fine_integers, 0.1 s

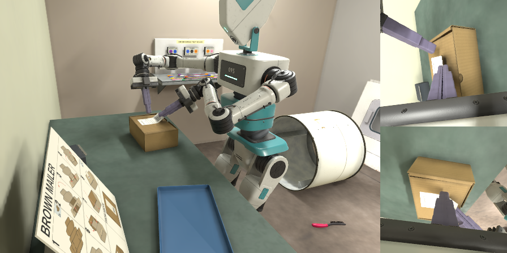R 494 -171 114, 0 48 -88, -100 -3 -2, 0. L 450 -108 108, 80 -24 -55, -57 -2 -82, 0. Base. Camera 883 1075 554, -41 -83 -37, -90 43 4
49389,-17118,11387,-19712,19030,4799,0,45005,-10829,10831,-15989,17893,-11032,21,0,0,0

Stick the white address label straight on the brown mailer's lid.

52035,-13799,11323,-20046,19423,4023,44,45004,-10802,10744,-15993,17910,-11030,0,-4,-6,-3
